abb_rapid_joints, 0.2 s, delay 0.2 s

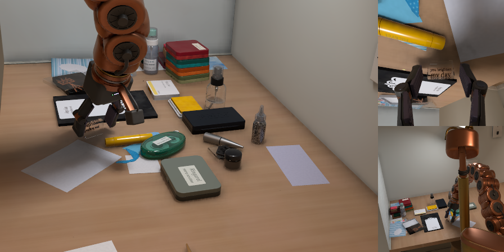R joints -64 15 11 21 9 20 64, 259 491 780, -41 15 -90, -34 -94 0, 58. Torso joints 485. Camera 833 -217 1236, -41 79 -45, 87 49 5
MoveAbsJ [-64.0,14.6,11.2,21.2,9.3,19.6,63.6], vmax, fine, tool0;
g_MoveTo 57.9;
Set_torso [484.8];

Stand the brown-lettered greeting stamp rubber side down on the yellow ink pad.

MoveAbsJ [-66.4,17.1,19.8,18.3,13.0,24.6,52.0], vmax, fine, tool0;
